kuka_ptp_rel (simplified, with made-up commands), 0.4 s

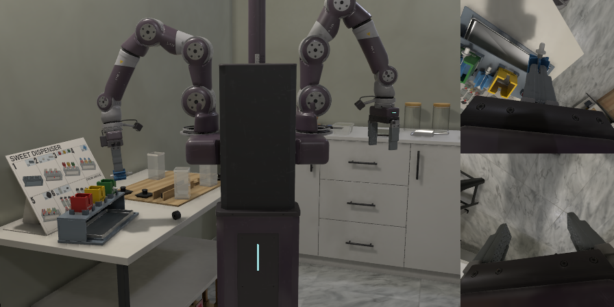R joints 92 -1 17 137 0 27 -25, 52 -417 299, 0 0 -100, 92 40 0, 94. L joints 86 0 56 97 -15 36 34, 44 463 221, -16 -13 -98, -94 -29 19, 2. Torso joints 783. Base. Camera -1650 35 592, 98 3 -19, 3 -100 -1

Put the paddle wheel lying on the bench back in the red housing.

L: PTP_REL {A1 8.99, A2 4.97, A3 -6.17, A4 -5.46, A5 7.51, A6 0.47, A7 -29.95}
L: GRIP(0.0)
